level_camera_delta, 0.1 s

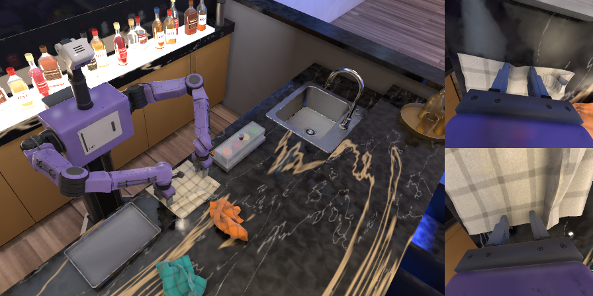R -163 1248 804, 0 100 0, 75 0 -66, 44. L -5 1248 980, 0 100 0, 76 0 -66, 39. Base. Camera 1261, 6 73 68, 100 -8 0

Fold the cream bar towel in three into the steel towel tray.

R500504500500500501490 L500504500500500500490 B500500500
